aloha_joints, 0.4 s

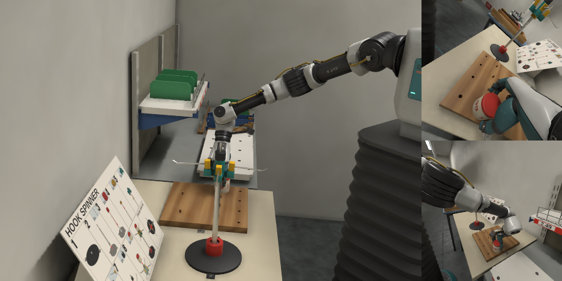R joints -14 63 54 118 -62 -100, 225 -604 48, 0 0 -100, 72 69 0, 69, tips 15 5 124, 24 89 125, 7 89 125, -10 40 66, -21 39 59. Torso joints 449. Base. Camera 1223 509 764, -60 -72 -35, -78 62 6
[-0.248, 1.101, 0.947, 2.061, -1.087, -1.737, 0.72, 0.015, 0.005, 0.124, 0.024, 0.089, 0.125, 0.007, 0.089, 0.125, -0.010, 0.040, 0.066, -0.021, 0.039, 0.059, 0.449, 0.000, 0.000, 0.000]

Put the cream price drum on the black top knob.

[-0.250, 1.101, 0.951, 2.059, -1.084, -1.734, 0.61, 0.015, 0.010, 0.124, 0.024, 0.084, 0.125, 0.007, 0.084, 0.125, -0.010, 0.040, 0.065, -0.021, 0.039, 0.059, 0.449, 0.000, 0.000, 0.000]
